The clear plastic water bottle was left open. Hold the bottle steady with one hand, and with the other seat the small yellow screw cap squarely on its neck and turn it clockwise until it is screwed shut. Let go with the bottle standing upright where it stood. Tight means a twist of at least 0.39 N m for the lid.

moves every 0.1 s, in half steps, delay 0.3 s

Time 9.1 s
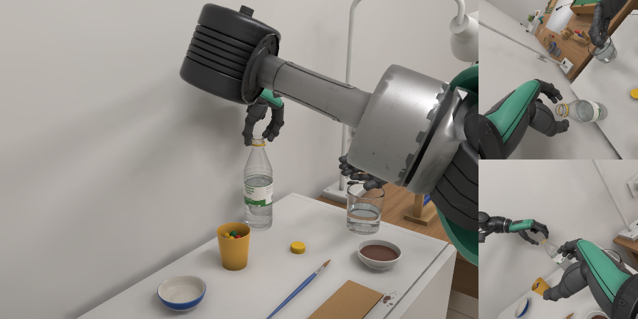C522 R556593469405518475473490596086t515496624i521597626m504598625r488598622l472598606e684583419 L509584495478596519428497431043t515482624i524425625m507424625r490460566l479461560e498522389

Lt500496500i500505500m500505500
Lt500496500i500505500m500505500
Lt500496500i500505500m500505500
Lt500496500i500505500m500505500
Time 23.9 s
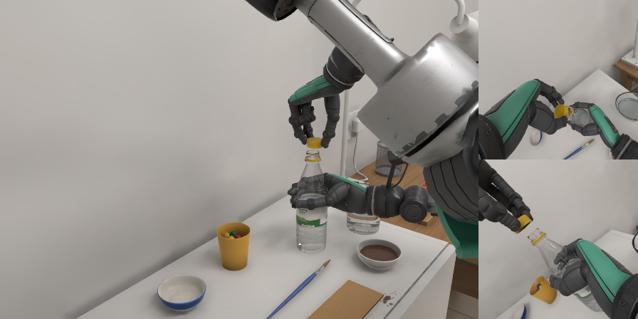C522 R527606469405517476474491596020t515525622i520564624m505556624r487563620l472583610e652581420 L535576471500600500570500429024t516475624i524437626m506436625r490457556l478458551e510497384

R500498497 L500498497
R500496497
hold
L501498499
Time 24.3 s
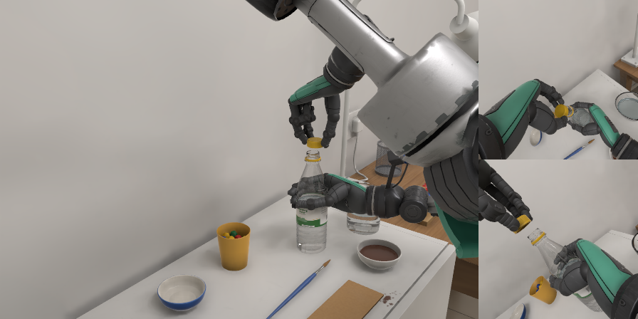C522 R527606469405517476474491596020t515525622i520564624m505556624r487563620l472583610e652581420 L535576471500600500570500429024t516475624i524437626m506436625r490457556l478458551e510497384

hold
hold
R500500500r501494497
R500502500
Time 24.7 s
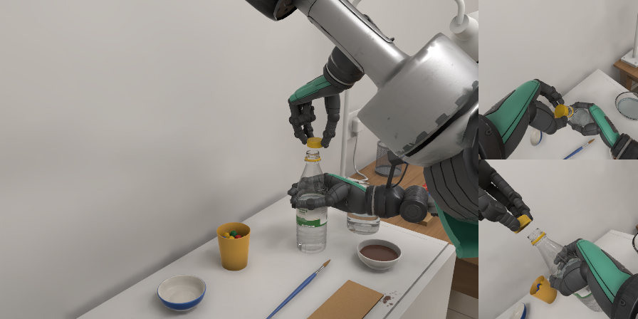C522 R527606469405517476474491596020t515525622i520564624m505556624r487563620l472583610e652581420 L536576470500600500570500429024t516475624i524437626m506436625r490457556l478458551e510497384

hold
R501500499
hold
hold
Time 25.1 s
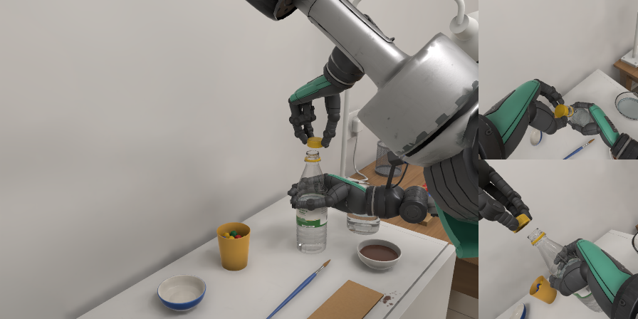C522 R527607469405517476474491596020t516525622i520564624m505556624r488563620l472583610e651581420 L536576470500600500570500429024t516475624i524437626m506436625r490457556l478458551e510497384

hold
hold
R500500500
R500502500
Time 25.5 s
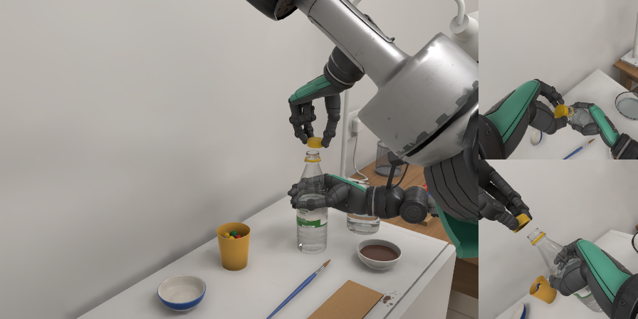C522 R527607469405517476474491596020t516525622i520564624m505556624r488563620l472583610e652581420 L536576470500600500570500429024t516475624i524437626m506436625r490457556l478458551e510497384

hold
hold
R500504500
R500506500
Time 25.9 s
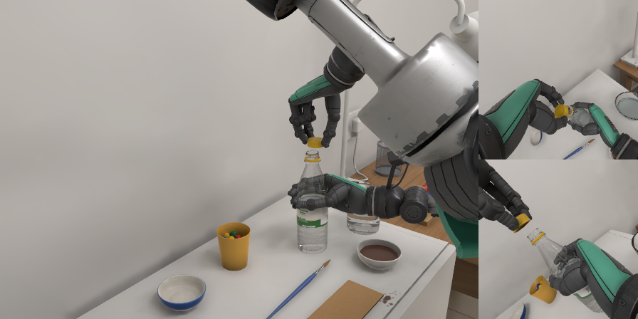C522 R527607469405517476474491596020t516525622i520564624m505556624r488563619l472583610e652581420 L536576470500600500570500429024t516475624i524437626m506436625r490457556l478458551e510497384

Rt500521495i500488497m500492496r500496498
hold
hold
L493508507
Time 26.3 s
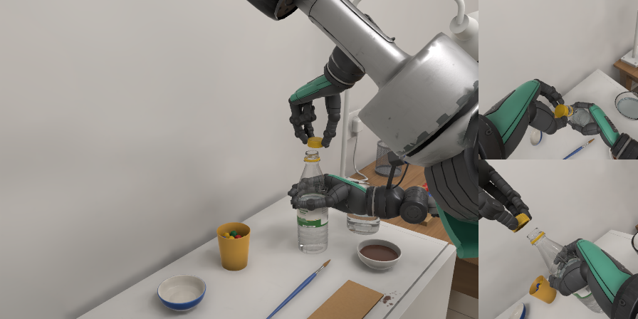C522 R527607469405518476474491596020t517525622i521564624m505556624r488563619l472583610e651581420 L536576470500600500570500429024t516475624i524437626m506436625r490457556l478458551e510497384

L489516512e491518511
L492518510e488522511
L496514504e488520508
Rt499521495 L499510501e490516504
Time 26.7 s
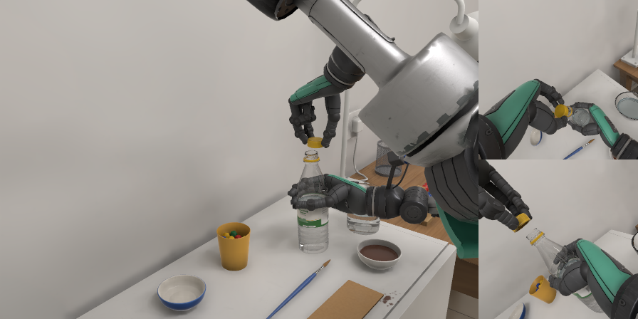C522 R527607469405518476474491596020t517525622i521564624m505556624r488563619l472583610e651581420 L535576471500600500570500429024t516475624i524437626m506436625r490457556l478458551e510498385

L500508500e490516504
L500508500e491518505
L499508501e493514504
L499510501e496510504
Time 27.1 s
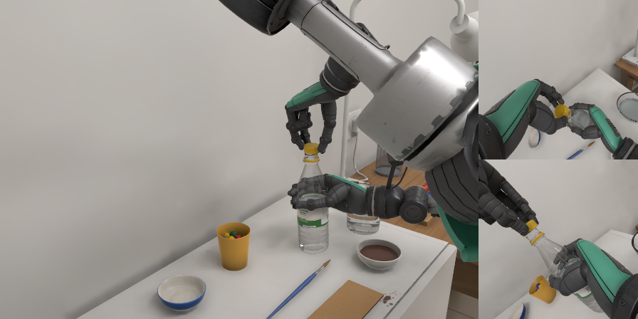C522 R527607469405518476474491596020t516525622i521564624m505556624r488563619l472583610e651581420 L534580472500600500570500429024t516475624i524437626m506436625r490457556l478458551e507503386

L500510500t499486497i499507498
Lt499484496i499508497m500507498
Lt500482495i499509497m500508497
Lt500481495
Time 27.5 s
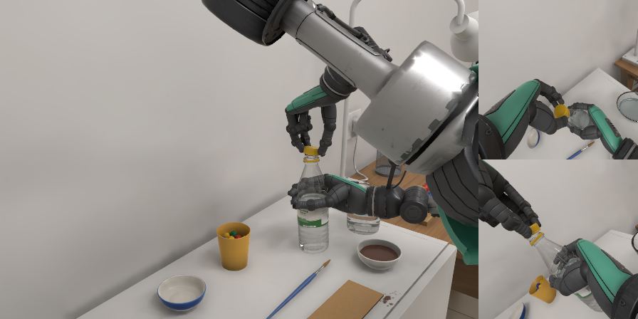C522 R527607469405518476474491596020t516525622i521564624m505556624r488563619l472583610e651581420 L534581472500600500570500429024t516475624i524437626m506436625r490457556l478458551e506505387

hold
hold
L497502500
L497496500
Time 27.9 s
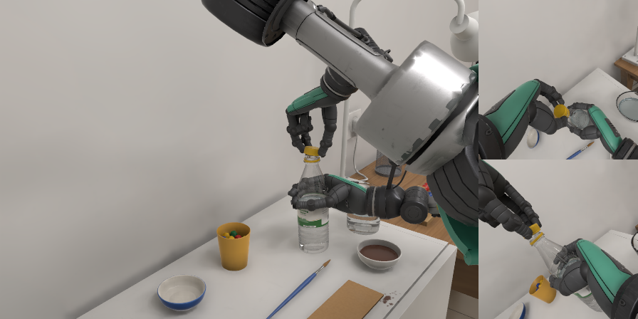C522 R528607469405518476474491596020t516525622i521564624m505556624r488563619l472583610e651581420 L535581472500600500570500429023t515475624i524438625m506436625r490457556l478458551e506505387

L499488501
L500480500
L500482500t501487497i499506498m500507498
Lt502487497
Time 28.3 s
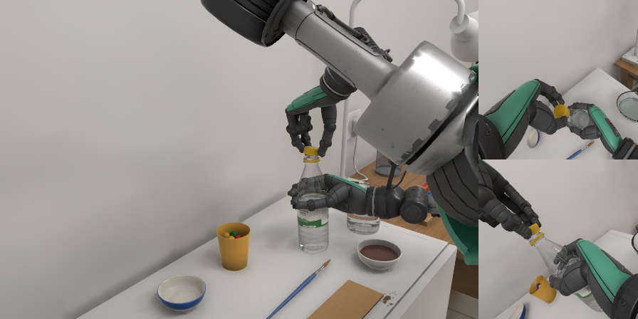C522 R527607469405518476474491596020t516525622i521564624m505556624r488563619l472583610e651581420 L534581472500600500570500429024t515475624i524438625m506436625r490457556l478458551e506505387

hold
Li498506498
hold
hold
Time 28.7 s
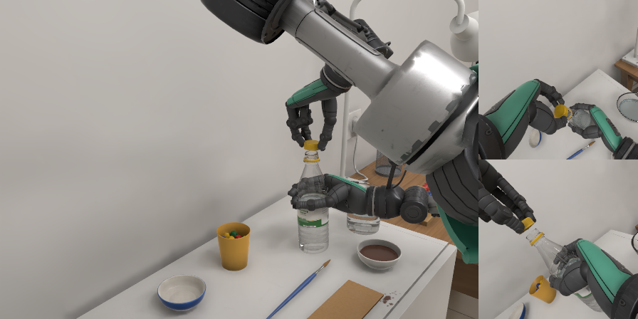C522 R527607469405518476474491596020t516525622i521564624m505556624r488563619l472583610e651581420 L534578472500600500570500429024t515475624i524437625m506435626r490457556l478458551e506504386

L500502503
L498502504
hold
hold
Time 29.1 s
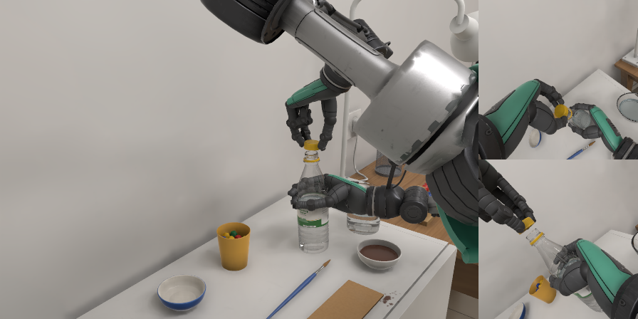C522 R527607469405518476474491596020t516525622i521564624m505556624r488563619l472583610e651581420 L534578472500600500570500429024t515475624i524437625m506435625r490457556l478458551e506504386

hold
L499506496506500497500
L498510491512500495500
L497510494
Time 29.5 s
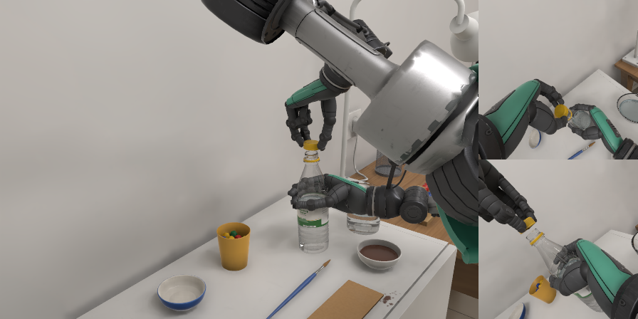C522 R527607469405518476474491596020t516525622i521564624m505556624r488563619l472583610e651581420 L534578472500600500570500429024t515475624i524437625m506435625r490457556l478458551e506504386

L499508499
L500510500
L501510501
L500510503494500503500
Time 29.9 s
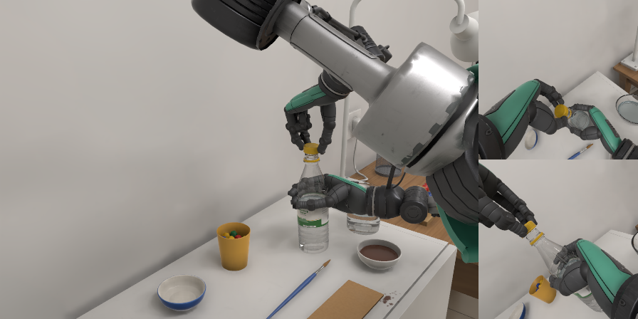C522 R527607469405518476474491596020t516525622i521564624m505556624r488563619l472583610e651581420 L534579471502600506570503429024t515475624i523437625m506435625r490457556l478458551e504505384

L500508503488500505500
hold
L501504501t501486496
Lt502484496i499507498m500508497
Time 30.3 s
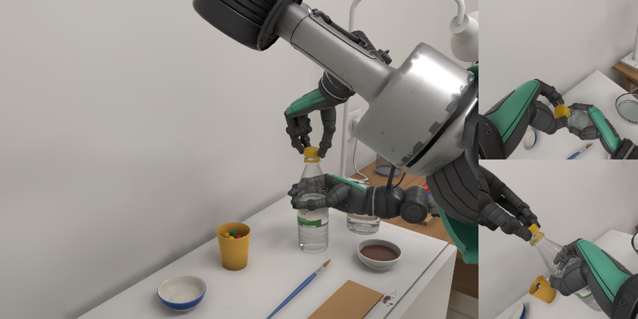C522 R527607469405518476474491596020t516525622i521564624m505556624r488563619l472583610e651581420 L534582471501600504570502429024t516475624i523437625m506435626r490457556l478458551e504505385

Lt502482495i499508498m499509497
L497504500500506500500t502481495
L500504500497540500500
L500504500497578500500t501481495
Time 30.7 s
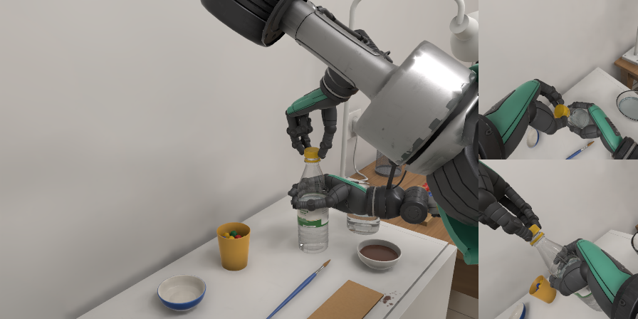C522 R528607469405518476474491596019t516525622i521564624m505556624r488563619l472583610e651581420 L534582471500600500570500429024t516475624i523437625m506435626r490457556l478458551e506505387

L497504497500598500500
Rt499520496 L497504497501600499500
L499504499501592499500
L500504500500586500500
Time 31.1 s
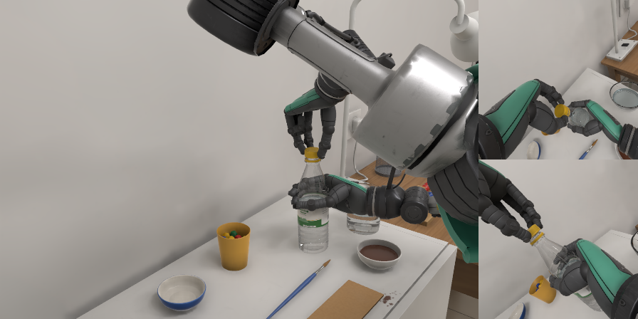C522 R528607469405517476474491596019t516525622i521564624m505556624r488563619l472583610e651581420 L535582471500600499547499412023t517475624i524437625m505436625r490457556l478458551e501508382

L500504500500582500500
L499504501500582500500t498481495i498509497e487546506
L497504500499582499500
L496504498499586499500
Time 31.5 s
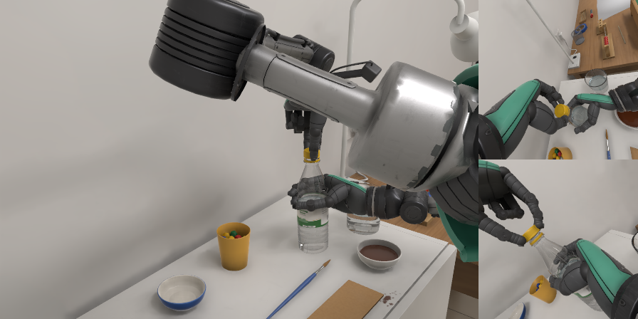C522 R527607469405518476474491596020t515525623i521564624m505556624r488563619l472583610e651581420 L535582471499600500474500404023t517475624i524437625m505436625r490457556l478458551e492519373

L496504498500594500500
L497504500500598500500
L499504501499600499500
L499504501499602499500
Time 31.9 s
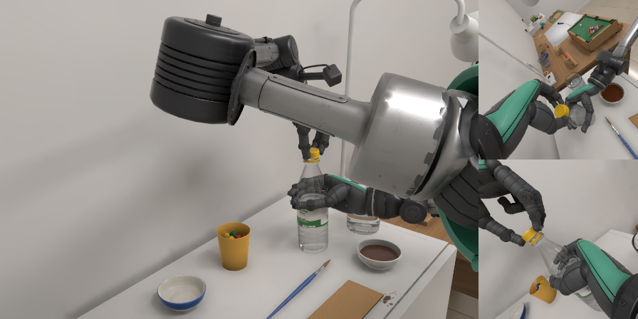C522 R527607469405518476474491596020t515525623i521564624m505556624r488563619l472583610e651581420 L535582471500600500428500430023t517475624i523438625m505436625r490457556l478458551e492524377

L497504500500602500500
L497504500499602501500
L499504501499596501500t497481495i499508498m501508497
L499504501499564501500
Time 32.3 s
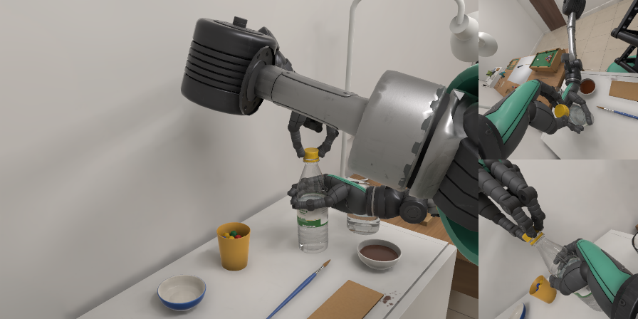C522 R527607469405518476474491596020t515525623i521564624m505556624r488563619l472583610e651581420 L534582471500600500400500496023t517475624i523437625m505436625r490457556l478458551e499526392

L499502501499526501500
hold
hold
Lt499485496i499507498m500507497
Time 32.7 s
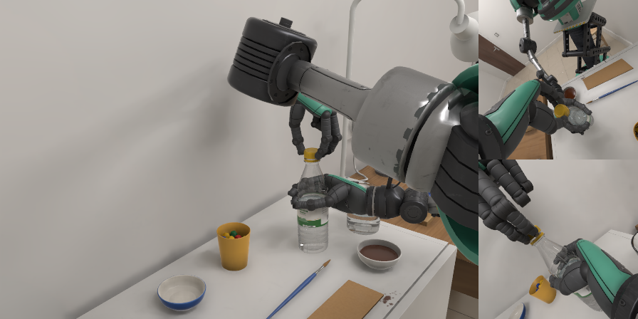C522 R528607469405518476474491596020t515525623i521564624m505556624r488563619l472583610e651581420 L535582470501600500417501556023t515475624i523437625m506436625r490457556l478458551e511527406

L500502506501498501500t500494499i500503499m500503499
Rt500521495i499488496m500493497 L501502507501496501500t500501500i500499500m500499500
L501500504500494500500
L501500504500490500500t500502500i499498500m500499500
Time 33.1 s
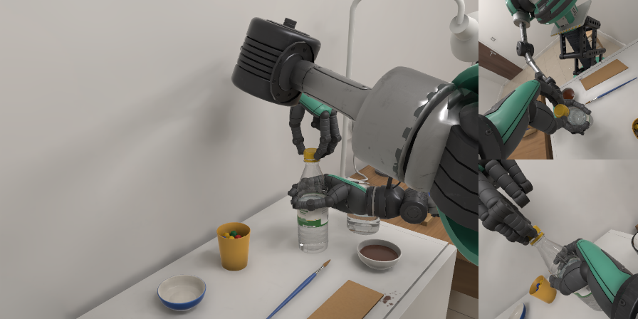C522 R527607469405518476474491596020t515525623i521564624m505556624r488563619l472583610e651581420 L534582470501600499418501558024t515475624i524437625m507435625r490457556l478458551e512528407

L500500506500480500500t500502500i499498500m500498500
L498500504501452501500t500505500i499494500m500494500r500500501l500500501
L499500501501420501500t500508500i500488500m500490500r500500503l500501504
L499500499500404500500t500505500i500487499r500501504l501503504
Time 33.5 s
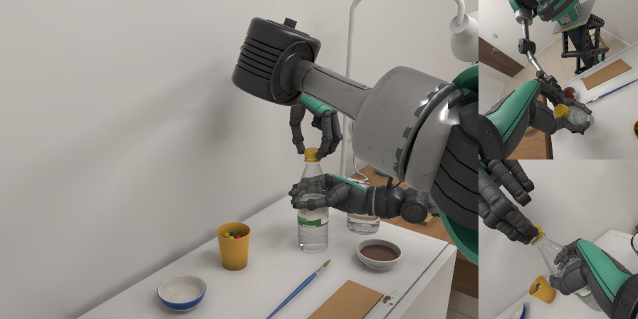C522 R528607469405518476474491596019t515526623i520563623m504556624r488563619l472583610e651581420 L535582471501600499416501554028t515477624i524435626m507433626r490457556l478458551e512528407

R500506500500500500500 L499498499501402499500i500493500r500502507l500501504
L500498500501402499500i500499500r500501504l500500502
L501500499501402499500r500499503l500500502e460480420
L501500499501404499500r500500502
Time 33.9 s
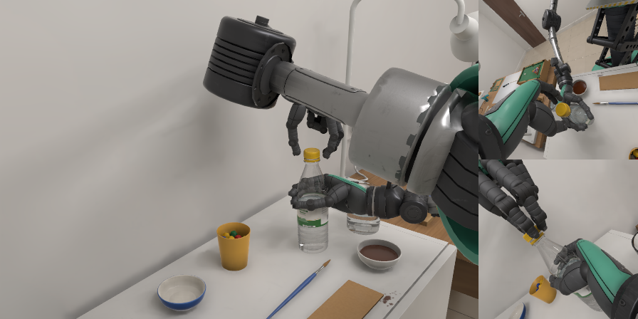C522 R527607469405518476474491596019t515526623i520563623m504556624r488563619l472583610e651581420 L534582472499600499400499506044t515483624i523424625m507425626r490458559l478460554e502526396

L501498501501406499500i500501500r500500502l501500502
L501498501501412499500
L501500501501418499500r500500502l501500502
L501500501500422500500r500501501
